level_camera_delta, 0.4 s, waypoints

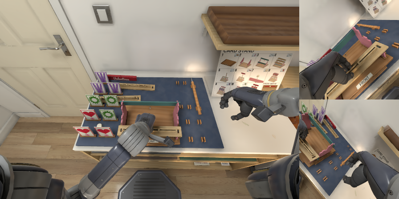R 290 402 234, 0 100 -1, -29 1 96, 36, tips 15 22 124, 24 72 125, 6 72 125, -10 40 66, -21 39 60. L 0 561 230, 2 100 4, -24 4 -97, 6, tips 15 -35 124, 20 -57 126, 3 -54 125, -13 -52 122, -27 -51 109. Base. Head 0 54. Camera 682, 0 81 58, 100 0 0

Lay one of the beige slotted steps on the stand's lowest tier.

R500500500500500500501t500500500i500500500m500500500r500500501l500500501 L500505508500500500494t501477491i500516494m501506497r500502499l500500500 B500500500
